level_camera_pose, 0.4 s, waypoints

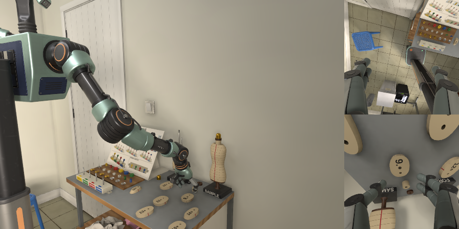R 67 528 1025, 21 90 39, -76 -10 64, 64, tips 0 -41 145, 12 40 147, -12 40 147. L -737 44 1364, 0 100 0, 87 0 -50, 126, tips 0 75 145, 12 -74 147, -12 -74 147. Base. Camera 591, 0 16 99, 100 2 0
R517632506521590539424490564064t500500500i500500500m500500500 L316511591500600500587500450126t500500500i500500500m500500500 B500500500

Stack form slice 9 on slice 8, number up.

R516639506521590539424490564064
